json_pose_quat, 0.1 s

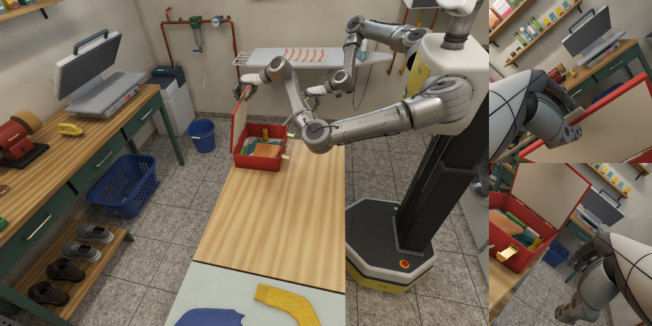R 542 -216 152, 34 4 -94, 94 10 34, 69, tips 12 8 134, 25 94 135, 7 93 135, -11 94 131. L 811 15 336, 39 1 -92, -92 -2 -39, 20, tips 16 -33 134, 25 -68 135, 7 -69 135, -12 -69 132. Base. Camera 438 1062 934, 27 -69 -67, -96 -28 -10
{"right": {"position": [0.542, -0.216, 0.152], "rotation": [0.114, 0.657, 0.734, 0.129], "gripper": 0.069, "thumb": [0.012, 0.008, 0.134], "index": [0.025, 0.094, 0.135], "middle": [0.007, 0.093, 0.135], "ring": [-0.011, 0.094, 0.131]}, "left": {"position": [0.811, 0.015, 0.336], "rotation": [0.142, -0.701, 0.685, -0.138], "gripper": 0.020, "thumb": [0.016, -0.033, 0.134], "index": [0.025, -0.068, 0.135], "middle": [0.007, -0.069, 0.135], "ring": [-0.012, -0.069, 0.132]}, "base": [0.000, 0.000, 0.000]}

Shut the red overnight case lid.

{"right": {"thumb": [0.011, 0.008, 0.134], "index": [0.025, 0.093, 0.136], "middle": [0.007, 0.094, 0.135], "ring": [-0.011, 0.095, 0.132]}, "left": {"position": [0.785, 0.015, 0.328], "rotation": [0.162, -0.697, 0.681, -0.156], "gripper": 0.019, "index": [0.025, -0.067, 0.135]}}
